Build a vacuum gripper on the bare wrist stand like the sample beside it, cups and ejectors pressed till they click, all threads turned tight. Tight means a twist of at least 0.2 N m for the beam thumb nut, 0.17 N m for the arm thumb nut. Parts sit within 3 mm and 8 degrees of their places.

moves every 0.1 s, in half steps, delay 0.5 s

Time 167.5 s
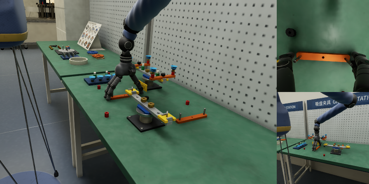C522 R487607503500600500412500452152t500401673i515597675m485599674e524472415

Rt500506503i500495502m500496502
Rt500515506i500487505m500493504
Rt500522507i500480506m500487505
Rt500521507i500478507m500483506
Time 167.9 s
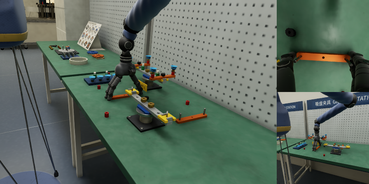C522 R487607503500600500412500452152t500403674i515591677m485593677e524472415

Ri500477506m500481506
hold
Rt500519506m500482505
hold
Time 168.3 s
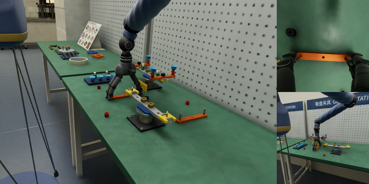C522 R487607503500600500412500452152t500407676i515591678m485591678e524472415

hold
R497480500
R499458496
R503444477
R511436456500498500500
R516430438
R520426428500498500500e488450409
R520426426500498500500e485448403
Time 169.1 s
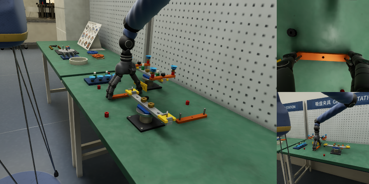C522 R487605503500600500412500452152t500408676i515589678m485589678e524471415

R520426426e478450399
R519436430497498500500e477464409
R518448438497496500500e476470420
R515458449
